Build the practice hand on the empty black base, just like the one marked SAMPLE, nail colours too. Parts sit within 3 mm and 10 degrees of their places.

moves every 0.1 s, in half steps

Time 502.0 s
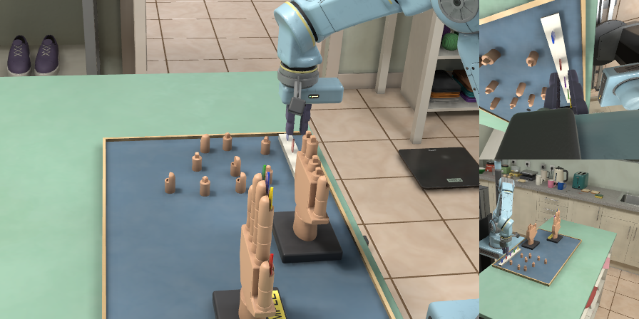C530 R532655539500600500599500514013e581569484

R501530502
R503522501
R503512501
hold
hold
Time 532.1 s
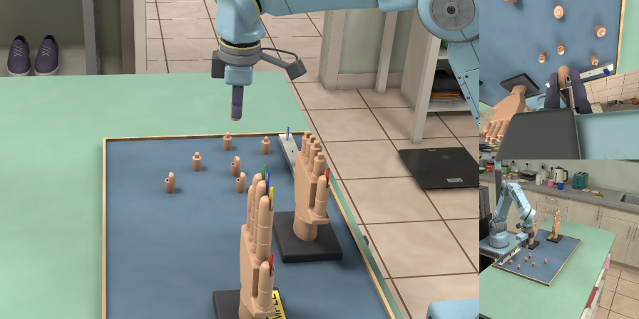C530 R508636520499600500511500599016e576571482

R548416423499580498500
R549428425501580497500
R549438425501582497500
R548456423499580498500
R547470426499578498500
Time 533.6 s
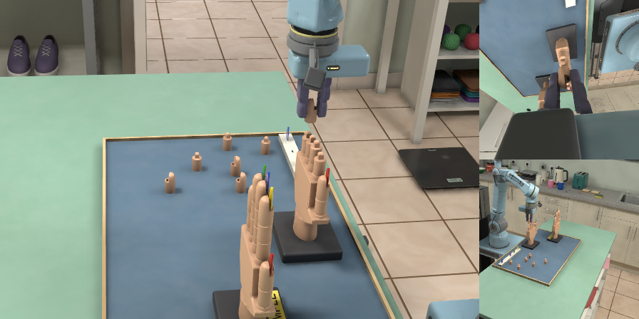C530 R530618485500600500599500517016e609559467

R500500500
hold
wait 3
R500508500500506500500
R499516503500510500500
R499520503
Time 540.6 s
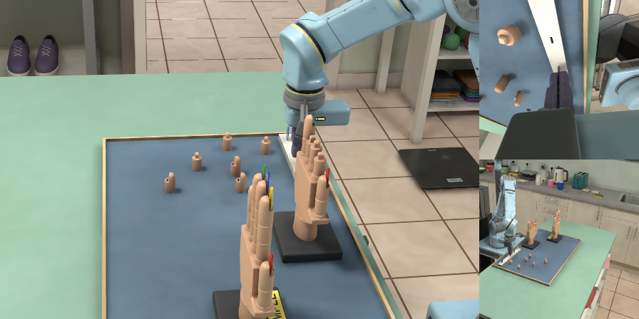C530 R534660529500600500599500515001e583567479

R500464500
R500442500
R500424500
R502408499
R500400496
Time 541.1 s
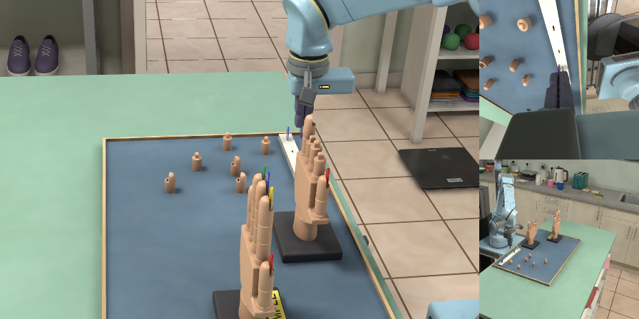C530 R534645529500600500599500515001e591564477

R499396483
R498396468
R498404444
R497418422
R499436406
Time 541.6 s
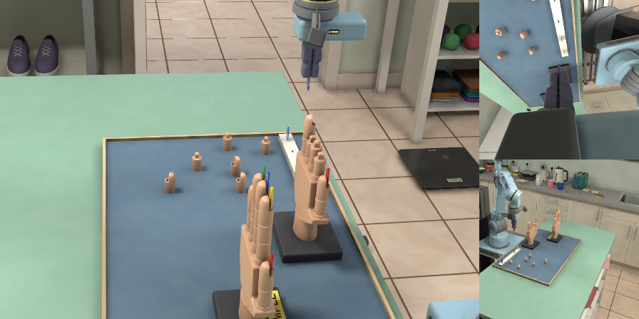C530 R534616517500600500599500515001e602560472

R497454398
R498472395
R498488404
R498496424500498500500
R498502444
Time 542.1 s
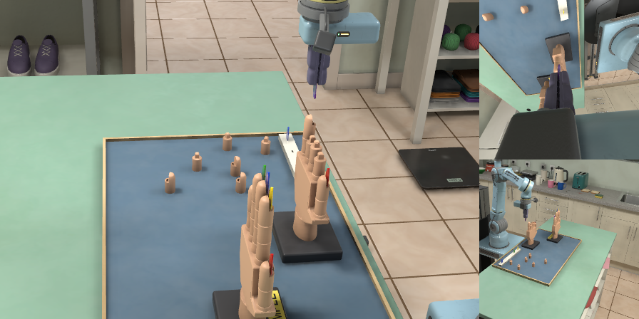C530 R533609492500600500599500516001e611559468

R498504466
R500506480
R499508489
R499506494
hold
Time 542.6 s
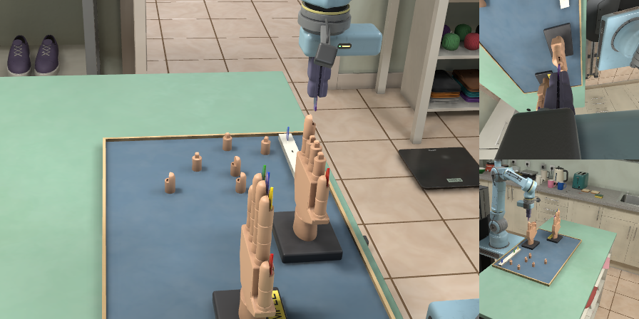C530 R533611486500600500599500516001e612558467

R500502500
hold
hold
hold
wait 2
R500510500
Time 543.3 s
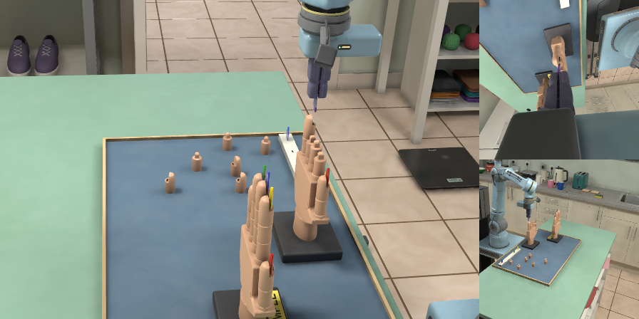C530 R533611486500600500599500516001e612558467

R500518500
R500520500
R500520500
R500518500
R500514500
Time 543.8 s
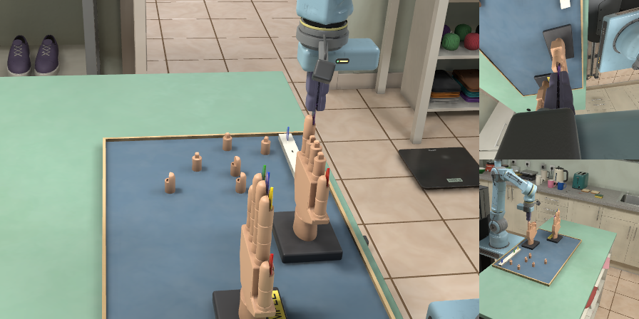C530 R533616486500600500599500516001e612558467

R500512500
R500510500
R500506500
hold
hold
R500500500500500500510
R500500500500500500507
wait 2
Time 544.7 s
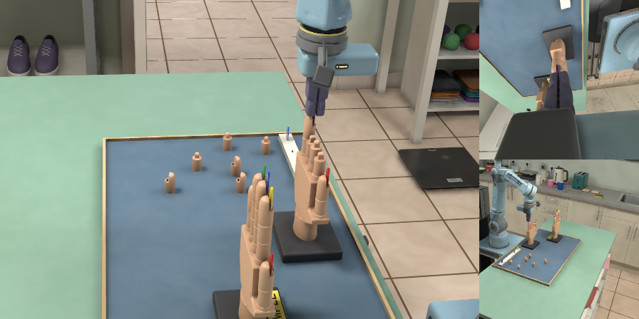C530 R533618486500600500599500516001e612558467

hold
hold
hold
hold
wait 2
R497494499
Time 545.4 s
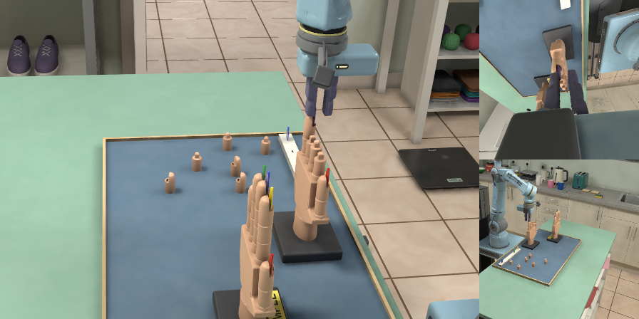C530 R533618486500600500599500516013e612558467

R496486500
R494476501
R492470506
R482478517500502500500
R469492529500502500504
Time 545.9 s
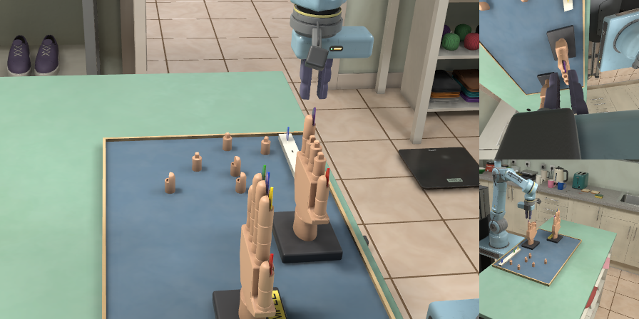C530 R530612488500600500599500515013e609559467

R453508541500502500500
R442520551500504500500
R435538560
R433556561500502500500
R433574561500504500500
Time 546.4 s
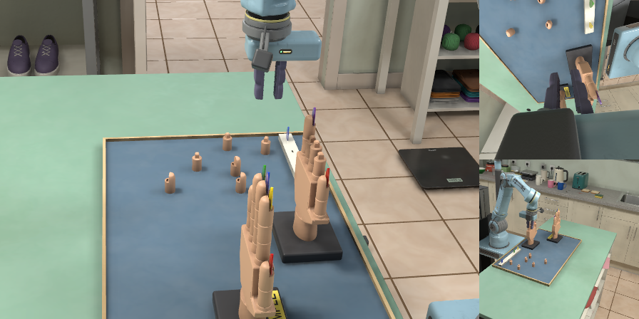C530 R515620502500600500599500513017e590564469

R432586562
R432590562501504502500
R433592561
R437588560501504502500
R442580555
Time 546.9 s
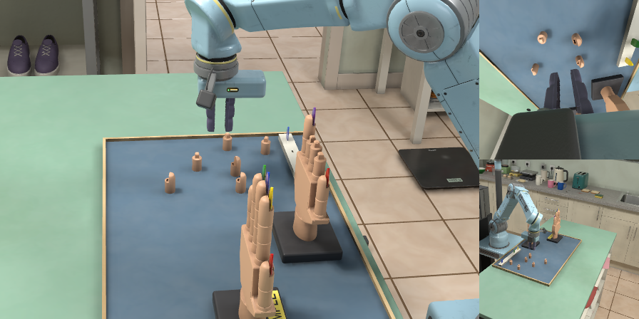C530 R496645520500600500600500509017e566576477

R453564541
R467544528500502500500
R480524518
R489514509
R496506502
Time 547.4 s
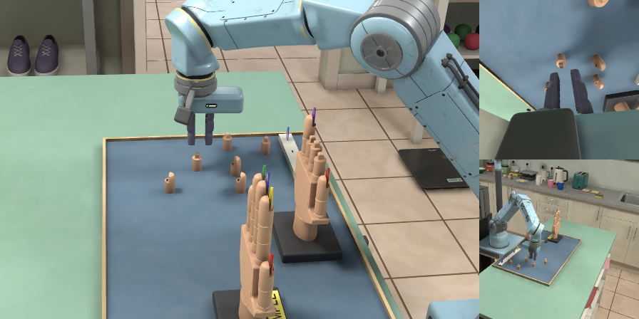C530 R489654526501600500600499508017e556585483

R498502501
hold
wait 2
R500510500500504500500
R500520500500506500500
R499528498
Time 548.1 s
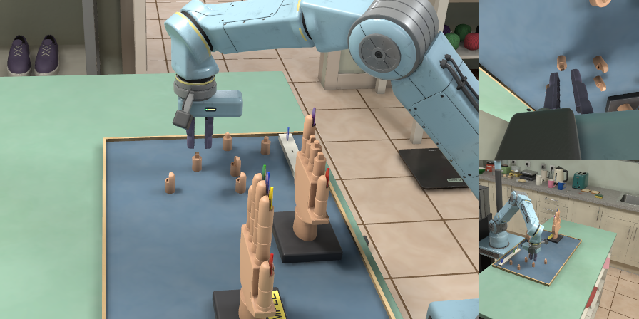C530 R489657526500600500600500506017e555586483

R502526499
R502518499
R504510500
hold
hold
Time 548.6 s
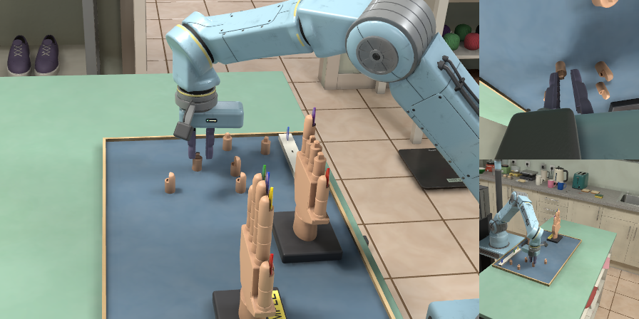C530 R490661526500600500600500506017e555586482

hold
R500500500500500500483
hold
hold
hold
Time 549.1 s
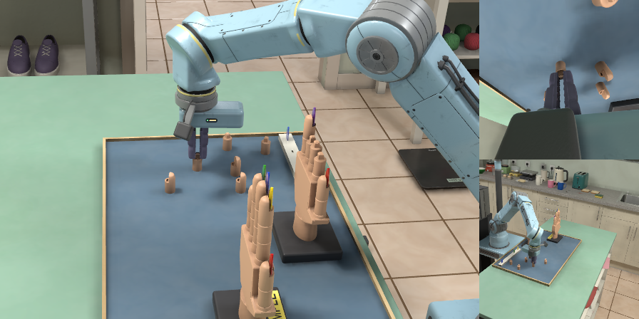C530 R490661526500600500600500506006e555586482

hold
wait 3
R500498500
R500496500
R501486497
R502476490
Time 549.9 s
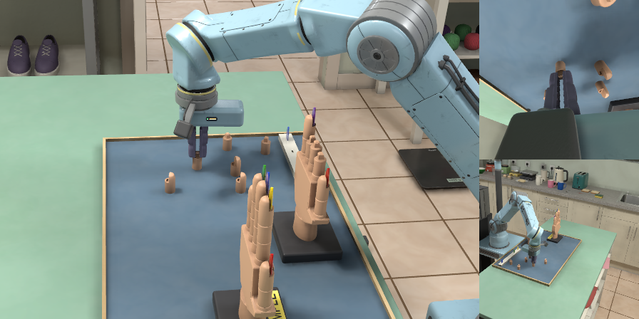C530 R490660526500600500600500506006e555586482

R507462477
R511448462500498500500
R519432445
R526422433500496500500
R535416427500496500500
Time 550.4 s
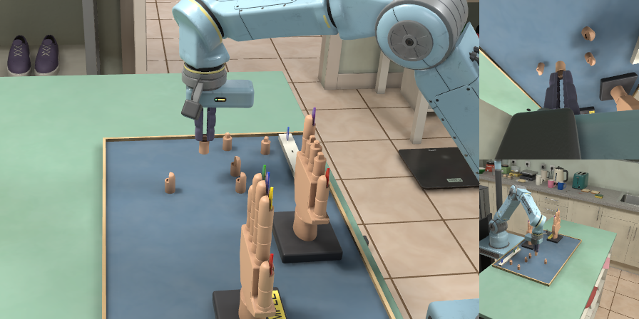C530 R493646516500600500600500507006e564577475

R541414426500496500500
R548412427
R552412432499496498500
R556416439499496498500
R561418441500496500500
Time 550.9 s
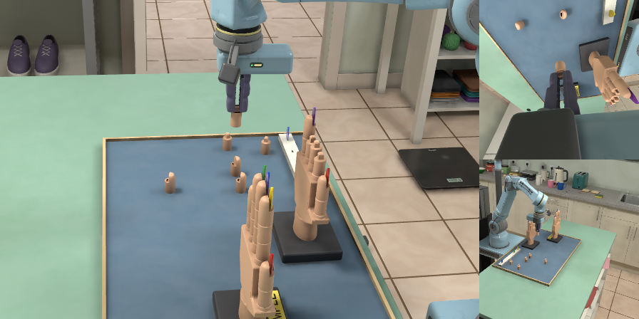C530 R507621495500600500599500511006e583566467

R568426447500496500500
R572440452499496498500
R571456459499496498500
R568472467500496500500
R559492475
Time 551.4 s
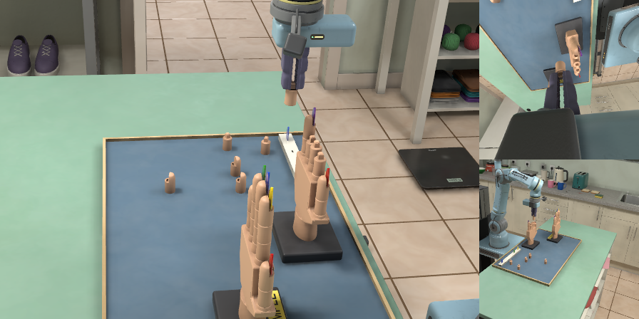C530 R525606483500600500599500514006e605559466

R547510483499498498500
R526524490499498498500
R511528495
R504524498
R502516499
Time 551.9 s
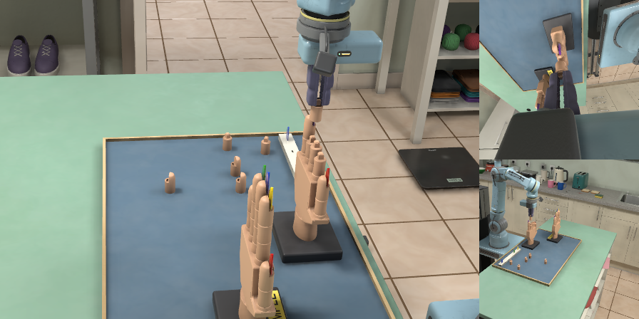C530 R532611480500600500599500516006e612558467

R501508502
R500506500
hold
hold
hold
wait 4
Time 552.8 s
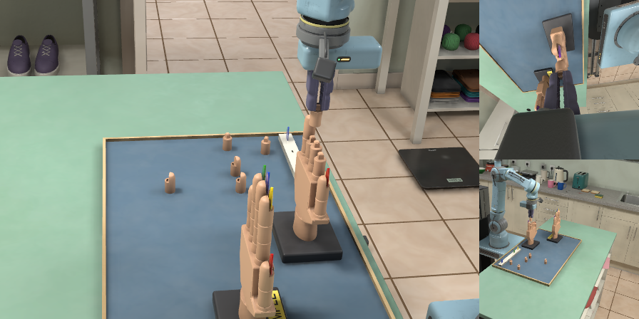C530 R532613480500600500599500516006e613558467

R501508502
R499518503
R498520501
R500518500
R502514499
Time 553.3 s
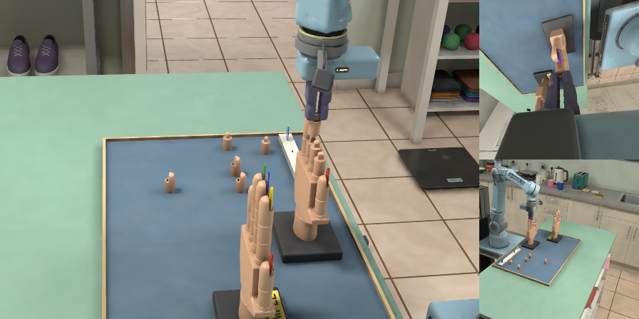C530 R532617480500600500599500515006e612558467

R500512500
R500514500
R500514500
R498510501
hold
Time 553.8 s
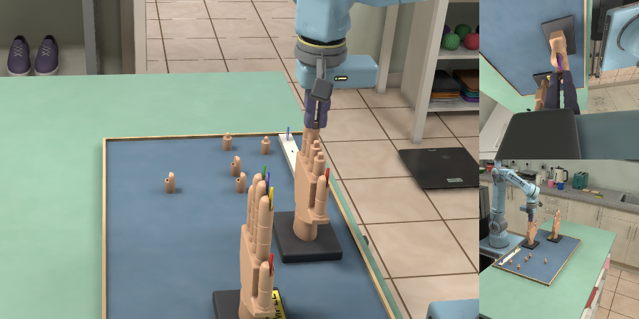C530 R532620480500600500599500516006e612558467

R500502500
hold
hold
R500502500500500500510
R500502500500500500508
